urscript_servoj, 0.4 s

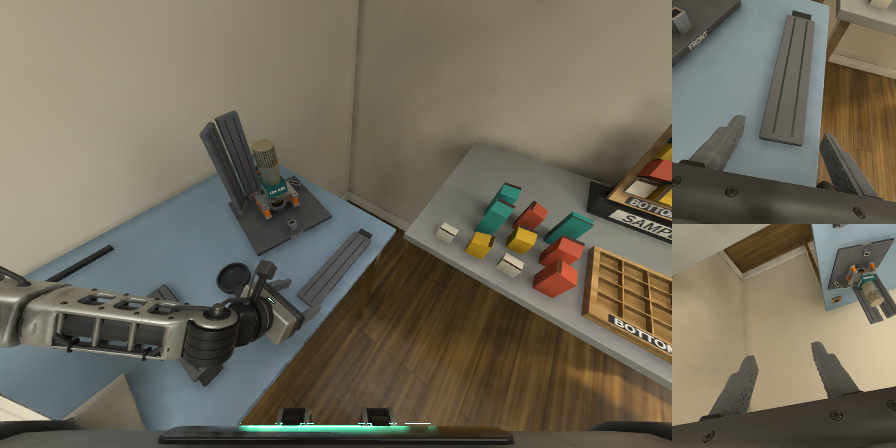R joints 135 58 -110 55 128 -85 142, 537 -406 533, 53 46 -71, -64 76 1, 59. L joints 52 51 -110 133 -8 -55 76, 314 79 54, 55 -44 -71, -62 -78 0, 82. Torso joints 468. Base. Head 0 50. Camera 117 0 536, 64 0 -77, 0 -100 0
servoj([2.3614, 1.0044, -1.9216, 0.9653, 2.2427, -1.4835, 2.4859]) # right
rq_move(118) # right
servoj([0.9156, 0.8985, -1.9190, 2.3237, -0.1394, -0.9628, 1.3203]) # left
rq_move(65) # left
set_torso([0.468])
set_base([0.000, 0.000, 0.0000])
set_head([0.0009, 0.8717])

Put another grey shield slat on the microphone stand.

servoj([0.8583, 0.8243, -1.8968, 2.1934, -0.1781, -0.9194, 1.3534]) # left
set_base([0.000, 0.000, -0.0001])
